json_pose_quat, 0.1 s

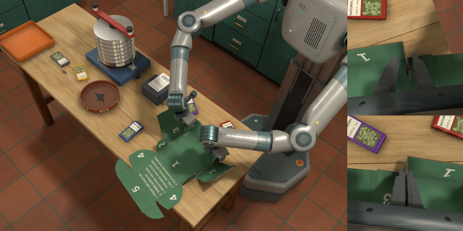R 593 -122 62, -37 -1 -93, -2 100 -1, 2. L 591 87 68, -37 0 -93, 0 100 -1, 30. Base. Camera 1241 588 1420, -36 -47 -80, -81 58 2
{"right": {"position": [0.593, -0.122, 0.062], "rotation": [0.188, 0.010, -0.982, 0.005], "gripper": 0.002}, "left": {"position": [0.591, 0.087, 0.068], "rotation": [0.186, -0.001, -0.983, 0.002], "gripper": 0.030}, "base": [0.000, 0.000, 0.000]}

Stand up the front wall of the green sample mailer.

{"right": {"position": [0.591, -0.122, 0.057], "rotation": [0.189, 0.011, -0.982, 0.001], "gripper": 0.000}, "left": {"position": [0.590, 0.079, 0.103], "rotation": [0.124, -0.077, -0.989, 0.030]}}
